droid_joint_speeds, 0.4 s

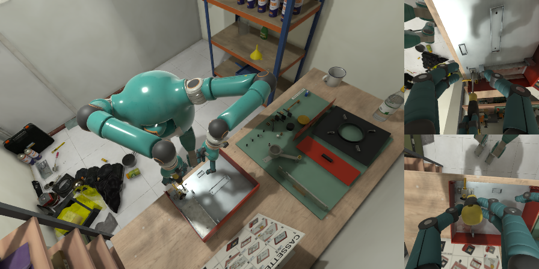R joints 157 22 -118 64 -30 86 108, 472 74 198, -8 -6 -99, -61 79 0, 23, tips 0 -21 144, 12 17 146, -12 20 146. L joints 121 93 -79 123 -62 71 72, 428 192 142, 11 -35 -93, 96 27 1, 46, tips 0 32 145, 12 -31 147, -12 -31 146. Torso joints 411. Base. Camera 820 223 972, -56 -1 -83, 17 98 -13

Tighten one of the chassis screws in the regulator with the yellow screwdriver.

[-0.02, 0.01, 0.10, -0.05, -0.09, 0.09, -0.36, 0.94, 0.000, -0.017, 0.017, 0.000, 0.015, 0.010, 0.000, 0.015, 0.010, 0.00, 0.00, 0.00, 0.00, 0.00, 0.00, 0.00, 0.64, 0.000, 0.000, 0.000, 0.000, 0.000, 0.000, 0.000, 0.000, 0.000, 0.000, 0.000, 0.000, 0.000]
